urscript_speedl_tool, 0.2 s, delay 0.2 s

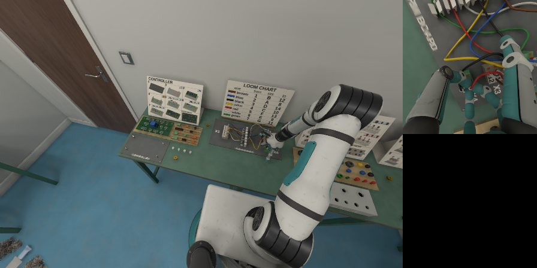R 445 866 474, -7 99 15, 100 6 6, 2, tips 0 -8 131, 89 -29 146, 6 7 132, -6 7 132, -100 -32 140. Base. Camera 1760, 0 83 55, 100 0 0

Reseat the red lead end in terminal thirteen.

speedl(in_tool([0.004, 0.001, -0.016, 0.00, 0.00, 0.00]), a=5)
rq_move(254)
set_thumb([0.000, 0.000, 0.000])
set_index([0.000, 0.000, 0.000])
set_middle([0.000, 0.000, 0.000])
set_ring([0.000, 0.000, 0.000])
set_little([0.000, 0.000, 0.000])
set_base([0.000, 0.000, 0.00])
